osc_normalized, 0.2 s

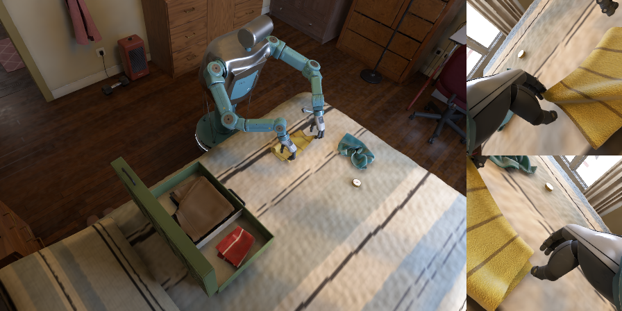R 698 -132 65, -11 -2 -99, 97 19 -12, 40, tips 15 19 124, 21 75 126, 4 74 126. L 698 133 66, -12 2 -99, -97 21 12, 38, tips 15 -20 124, 21 -72 125, 4 -74 125. Base. Camera 1229 -1147 1409, -42 45 -79, 66 75 7

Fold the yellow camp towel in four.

[-0.034, -0.014, 0.117, 0.001, -0.036, 0.104, 0.16, 0.000, 0.000, 0.000, 0.000, 0.000, 0.000, 0.000, 0.000, 0.000, -0.037, 0.056, 0.134, -0.013, -0.033, 0.000, 0.20, 0.000, 0.000, 0.000, 0.000, 0.000, 0.000, 0.000, 0.000, 0.000, 0.000, 0.000, 0.000]
